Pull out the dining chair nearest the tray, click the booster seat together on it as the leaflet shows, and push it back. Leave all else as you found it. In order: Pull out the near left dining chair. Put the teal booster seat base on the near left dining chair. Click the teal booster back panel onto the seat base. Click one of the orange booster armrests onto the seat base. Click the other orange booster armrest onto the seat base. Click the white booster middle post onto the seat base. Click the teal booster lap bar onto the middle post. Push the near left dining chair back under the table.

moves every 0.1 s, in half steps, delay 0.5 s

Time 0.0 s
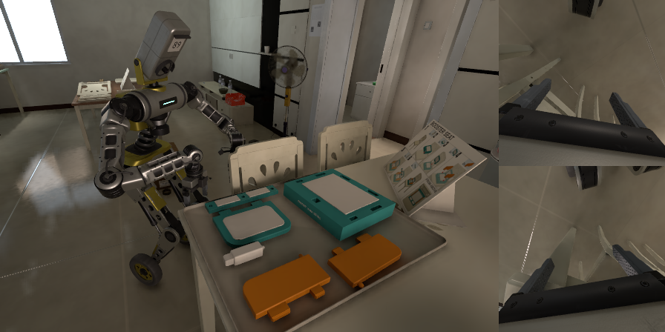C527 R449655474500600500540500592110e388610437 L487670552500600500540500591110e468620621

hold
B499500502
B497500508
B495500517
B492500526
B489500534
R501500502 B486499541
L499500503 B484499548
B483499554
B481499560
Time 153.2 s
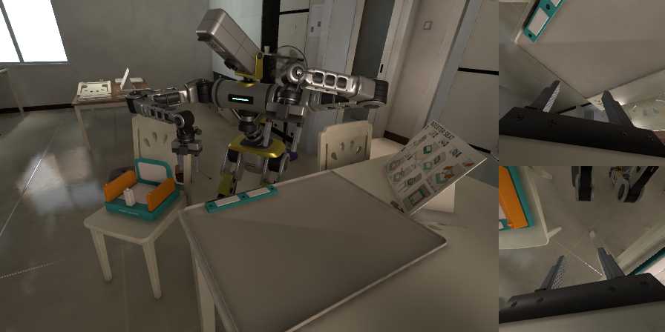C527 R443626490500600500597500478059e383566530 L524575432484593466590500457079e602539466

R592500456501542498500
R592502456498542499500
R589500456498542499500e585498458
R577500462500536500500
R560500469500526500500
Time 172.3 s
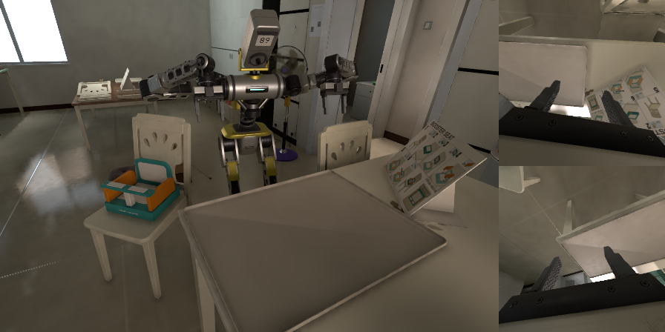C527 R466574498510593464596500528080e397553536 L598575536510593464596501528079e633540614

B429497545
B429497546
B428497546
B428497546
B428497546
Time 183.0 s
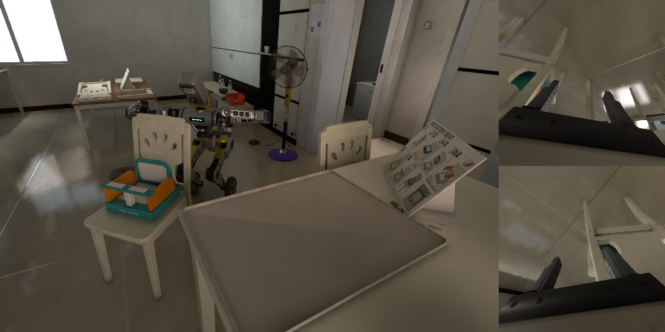C527 R324658655491595469599504484083e285632722 L460656616490591460594495466083e529620669

R478590502518448524500 L506570459472550472500
R474584502514450530500e501516489 L503570464470548472500
R470578503510450532500 L499570471470548470500
R467570498508450533500 L497570478471546466500
R467566494504450534500 L494570483468544465500
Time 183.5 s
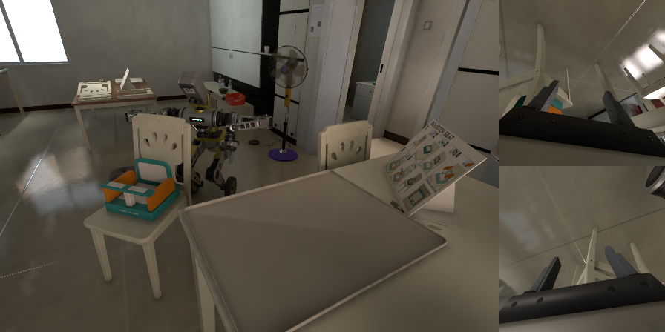C527 R320684658484598492594518530083e286639720 L468674600484584447563468430083e533630674

R467560492502452534500 L490570486468544465500
R472554486501452535500 L485568491470542464500
R478550479501452535500 L478566495470540462500
R488546468501452537500 L473566499467538461500
R496542458499454537500 L468564502467536461500
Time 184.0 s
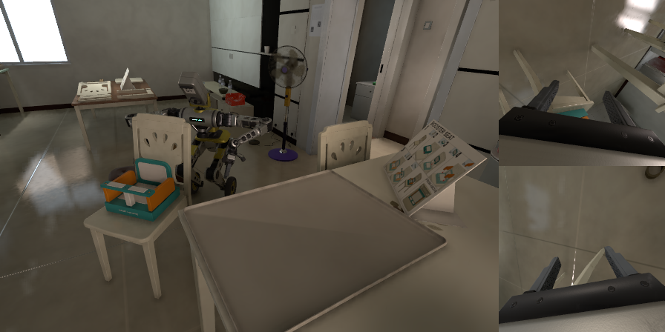C527 R312707658461592492561532572083e287645716 L469693591480573434514436425083e533635672

R501540454497454538500 L460560504467534459500e462532454
R503538454499452537500 L450556504466534457500e456544455
R511538454499452537500 L436554508465532457500e448558457
R520536456497454538500 L427552512466530455500
R532532457497454538500 L417548513466528455500
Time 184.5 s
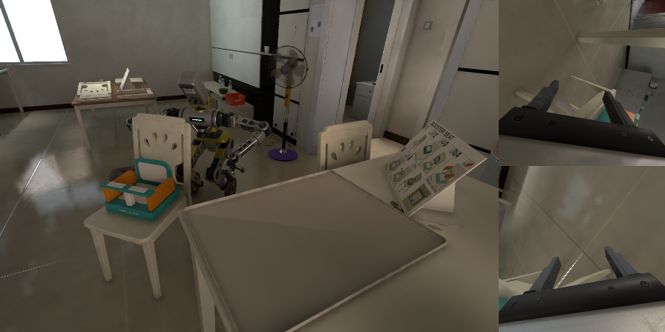C527 R305722653441575471509543590083e288651713 L464712589476560424462422451083e528641665

R545530456497454538500 L414548511466526455500
R549530457497454538500e533538469 L408546513466522455500e413570473
R549530459497452538500e531538478 L404540512466518455500
R549530459497454536500e528540489 L404538512468516456500
R548528461498458533500e526540498 L406534511471516460500
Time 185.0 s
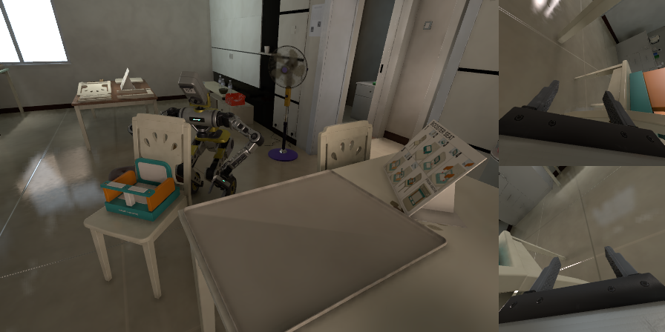C527 R308732641437552442455537581083e294660704 L449728590472545415423437492083e515654652

R540524471499466529500e519532503 L424528511475514467500
R530516480499474521500 L444518508482510476500
R514508488499486511500 L470510503491504488500
R505502495
hold
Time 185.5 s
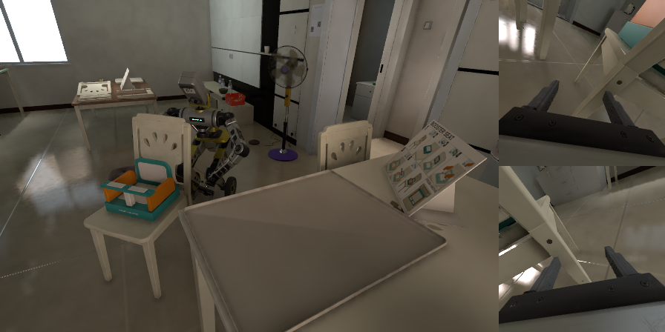C527 R321741629455530416415514551083e303670696 L423740593470529409406478524083e489671644

hold
hold
R498500500
hold
R498500500
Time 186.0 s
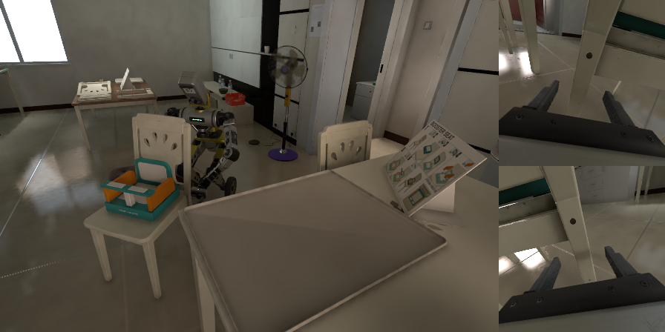C527 R327744624468522408406500533083e307675696 L411744595468522408406500533083e475677645

R498500500
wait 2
R493506479 L495506481
R487510458500498500496 L488512460500500500496
R484514444 L482514447
R481514443500500500484 L482512445502500500485
R484506452 L484506452
R487498466502500500481 L487498466500500500482
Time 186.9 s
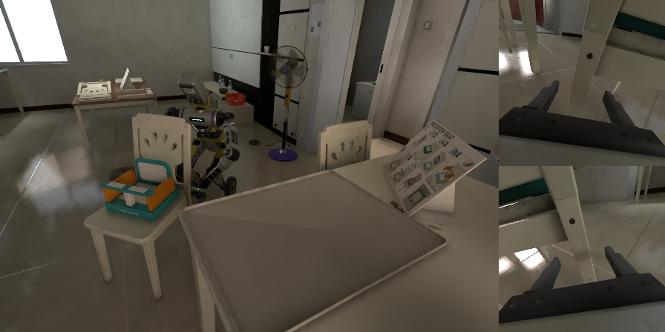C527 R327744624468522408406500533083e307675696 L411744595468522408406500533083e475677645

R493490479 L493490481
R497484488500500500500 L498484490
R499480496 L499478496
R500478500 L500476500
R500474500 L500472500
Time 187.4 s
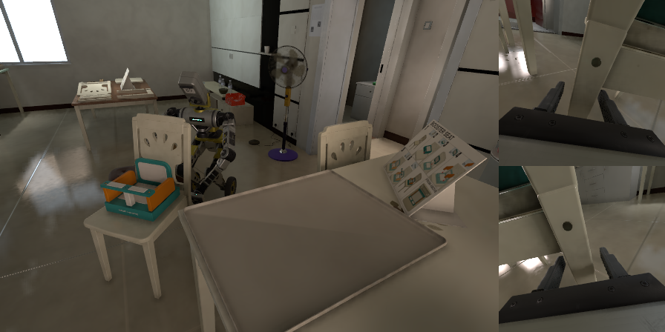C527 R323747611468522408405500533065e311676692 L407747582468523408405500533064e468679645

R500466498498500499460e487478497 L500464498498500500460
R499464496494500500460 L499462496497500503460
R495466495493500498462 L500466492495498505460
L497474497495500505490
R500478498494502500500 L498478499497500503490
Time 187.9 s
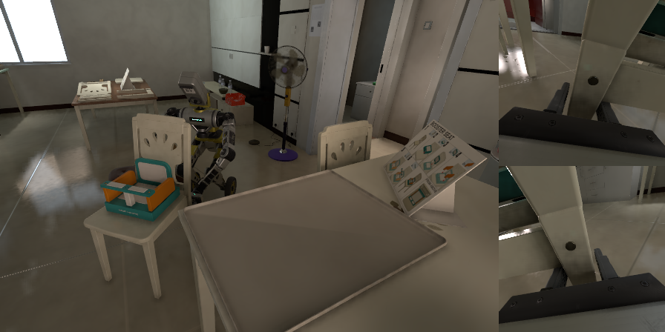C527 R322744608468524408405499532046e310674691 L406744579468524408406500533046e469677644

L499478496497500503490
hold
R500480498
hold
hold
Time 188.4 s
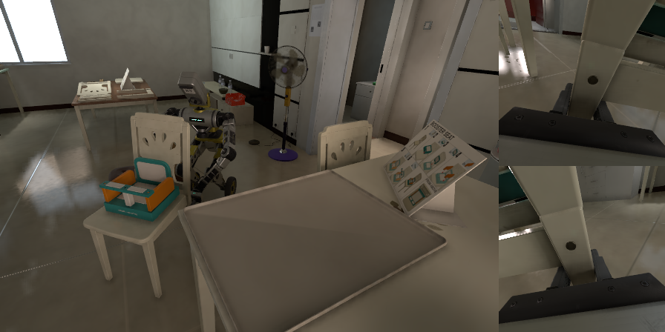C527 R322742608469525408405499532035e308671691 L406742579469524408405501532035e470675643

hold
B501500503
B502500511
B504500522
R508482490 B506500534
L515482501 B509501545
R509484482 B510501554
L511472504 B512501561
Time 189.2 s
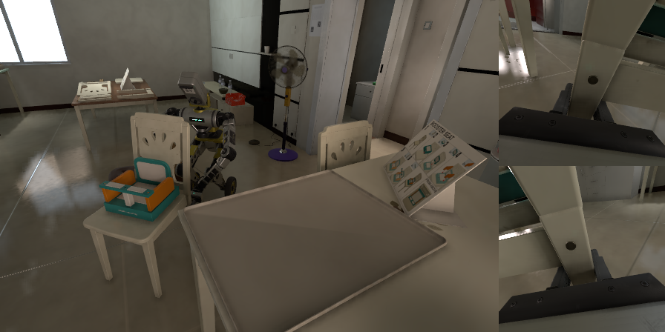C527 R322742608469525408405499532035e308671691 L406742579469524408405500532035e470675643

R507484487496496500500 L509472505e504490496 B513501568
L508474502e504492494 B514501573
R510488486 L510488500e500494496 B514501576
L512480507 B514501578
B514501577
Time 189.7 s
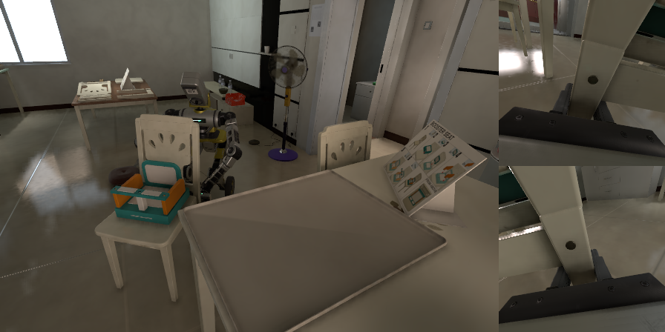C527 R339742593480524405402500520035e314672673 L426742575480524405402500520035e481675648

B514501575
B514501572
B512501566
B511501559
R511488494 L506482507 B509500550
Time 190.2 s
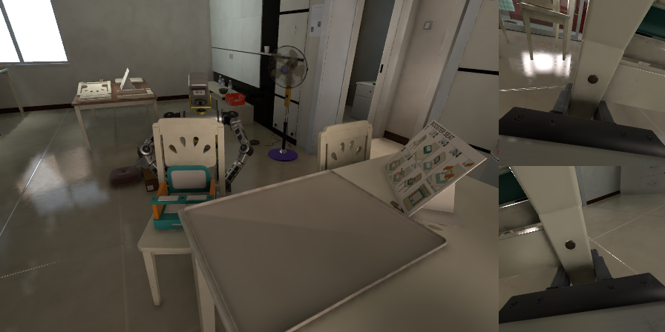C527 R380741570507523403400500493034e334672640 L468742577507524403400500493035e501674661

B508500540
R510488494 L504480506 B506500530
B503500519
L503480502 B502500507
R504488498 B506500501
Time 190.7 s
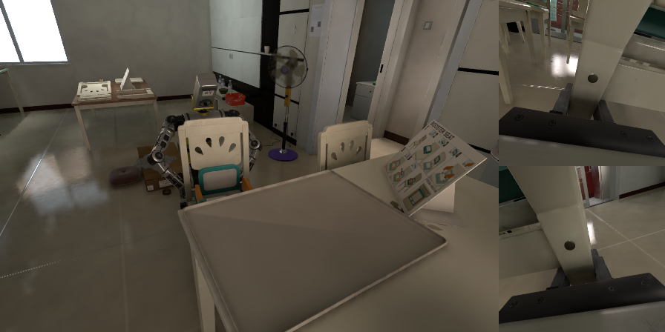C527 R422741559531523408405500468035e360672615 L506741589531524408405500468035e517674679

B515500501
B526500503
B537500504
B546500506
R509490494 L506484494 B554500507
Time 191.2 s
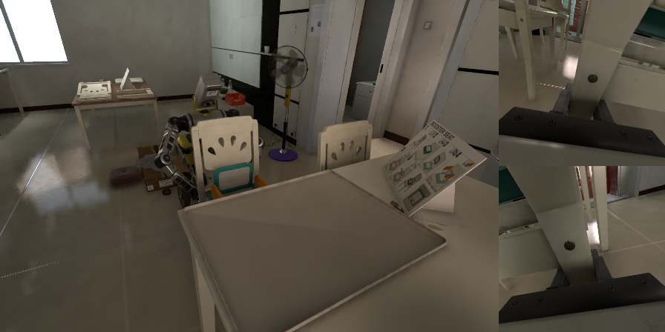C527 R440741558541523412409500458035e372672607 L520741596541524412409500458035e521674686

B560500508
L507484497 B563501508
B565501508
B566501508
B565500508
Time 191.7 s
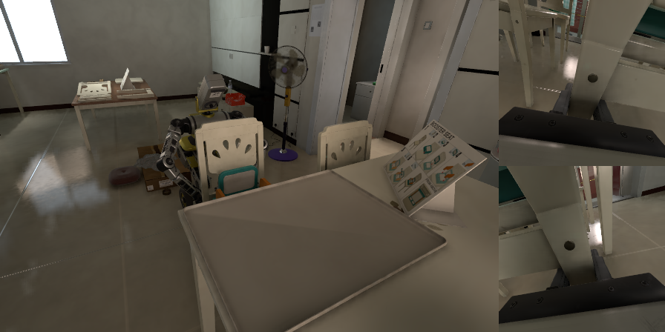C527 R449741545542523412410500457035e381672593 L528740585542524412410500457035e530674674

B561500508
B556500507
B549501506
B541501505
B532500504
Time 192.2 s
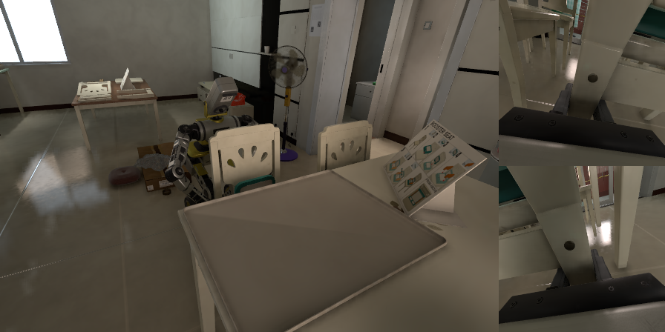C527 R472741516545523414411500454035e403672562 L551740558545524414411500454035e549673648

B522500503
B510500502
hold
hold
hold
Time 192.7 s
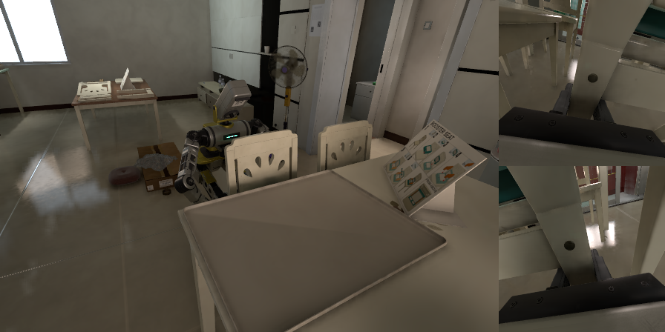C527 R493741492547523415413500452035e422672537 L570740537547524415412500452035e566673627

hold
R500496497500500500500 L498486499500500500500
R504496481 L503486482
R508496461 L506486463
R511500449 L509490452
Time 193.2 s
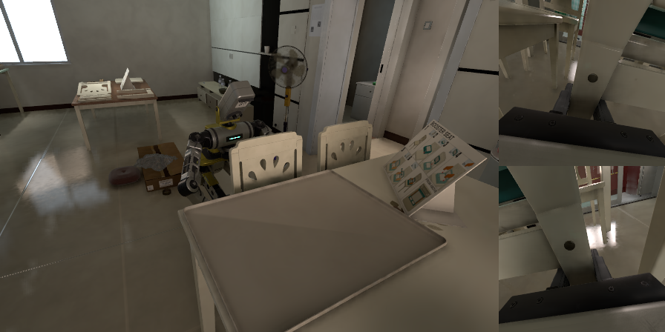C527 R497741488548523415413500451035e426672532 L574741533547523415413500451035e569674622

R509506455 L508496457
R503514471 L503504471
R500518486500500500540 L501518484500500500540
R499520494502500501540 L500520493502500501540
R503516502502500501528 L498514496503500502540
